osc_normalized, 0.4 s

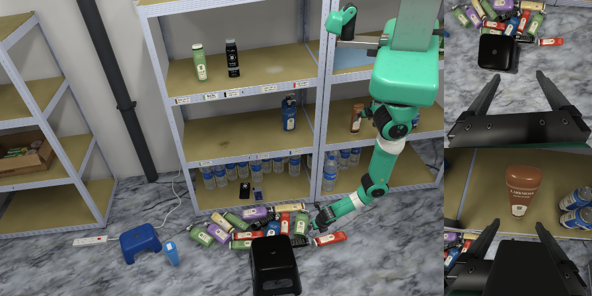R 131 -580 735, 29 -53 -80, -88 -48 0, 80. L 220 206 590, 27 -24 -93, -75 -66 -5, 80. Base. Camera 46 1205 2000, 41 -65 -64, -89 -43 -13

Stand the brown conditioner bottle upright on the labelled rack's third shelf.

[0.143, -0.304, -0.136, -0.007, -0.007, 0.000, -1.00, 0.000, 0.000, 0.000, 0.000, 0.000, 0.000, -1.00, 0.000, 0.000, 0.000]
